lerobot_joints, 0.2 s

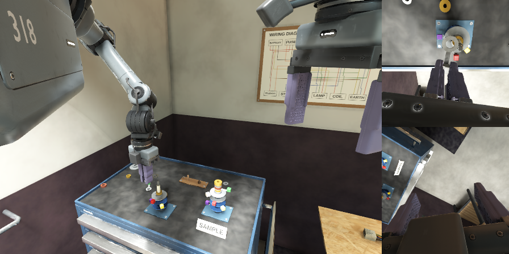R joints 147 6 -138 122 -30 32 -162, 387 -64 455, 0 0 -100, 0 -100 0, 94. L joints 53 87 -109 130 -42 -34 -26, 178 378 149, 1 0 -100, 60 -80 0, 11. Torso joints 768. Base. Camera 149 -244 542, 28 90 -33, 95 -31 -3
{"right_j1.pos": 147.1, "right_j2.pos": 5.6, "right_j3.pos": -138.4, "right_j4.pos": 121.9, "right_j5.pos": -29.7, "right_j6.pos": 31.6, "right_j7.pos": -161.8, "right_grip.pos": 100, "left_j1.pos": 52.5, "left_j2.pos": 87.2, "left_j3.pos": -108.7, "left_j4.pos": 129.8, "left_j5.pos": -41.8, "left_j6.pos": -34.0, "left_j7.pos": -25.9, "left_grip.pos": 11, "t1.pos": 768.4, "forward.pos": 0.0, "left.pos": 0.0, "turn_left.pos": 0.0}

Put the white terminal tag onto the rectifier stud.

{"right_j1.pos": 147.1, "right_j2.pos": 5.7, "right_j3.pos": -138.4, "right_j4.pos": 121.9, "right_j5.pos": -29.7, "right_j6.pos": 31.6, "right_j7.pos": -161.8, "right_grip.pos": 100, "left_j1.pos": 52.6, "left_j2.pos": 83.8, "left_j3.pos": -108.1, "left_j4.pos": 129.8, "left_j5.pos": -44.3, "left_j6.pos": -35.3, "left_j7.pos": -24.3, "left_grip.pos": 0, "t1.pos": 768.5, "forward.pos": 0.1, "left.pos": 0.1, "turn_left.pos": 0.0}
